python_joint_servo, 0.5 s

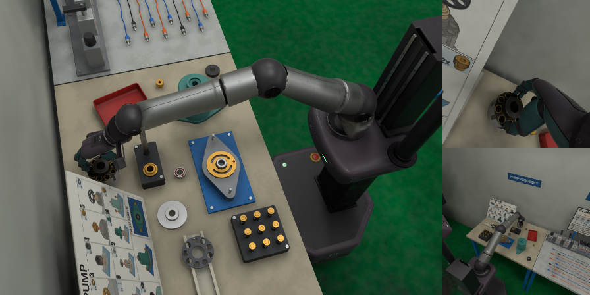R joints 4 59 4 42 -14 44 17, 819 -32 923, 0 0 -100, 98 -21 0, 64, tips 15 7 124, 24 86 126, 6 86 125, -10 40 66, -22 39 60. Torso joints 595. Base. Camera 686 576 2022, -17 -46 -87, -96 28 4
arm.servo_j([0.065, 1.023, 0.077, 0.725, -0.236, 0.766, 0.288])
arm.gripper.move(0.064)
arm.move_thumb(0.015, 0.007, 0.124)
arm.move_index(0.024, 0.086, 0.126)
arm.move_middle(0.006, 0.086, 0.125)
arm.move_ring(-0.010, 0.040, 0.066)
arm.move_little(-0.022, 0.039, 0.060)
torso.move(0.595)
base.move(0.000, 0.000, 0.000)

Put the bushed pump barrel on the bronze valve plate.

arm.servo_j([0.065, 1.024, 0.076, 0.729, -0.237, 0.760, 0.289])
arm.gripper.move(0.053)
arm.move_thumb(0.015, 0.012, 0.124)
arm.move_index(0.024, 0.082, 0.126)
arm.move_middle(0.006, 0.080, 0.125)
arm.move_little(-0.021, 0.039, 0.060)
